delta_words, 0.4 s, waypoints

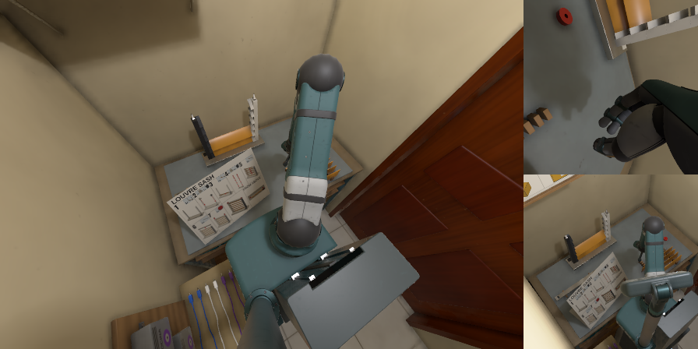R 170 769 590, 49 86 12, -53 18 83, 15, tips 15 32 125, 24 61 126, 7 62 126. Base. Camera 1695, 0 86 51, 100 0 0

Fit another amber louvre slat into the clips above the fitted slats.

R right 105 down 42 near 48 tipaway 4 cw 3 tipright 9 open 1t500499500i500500500m500501500 B500500500
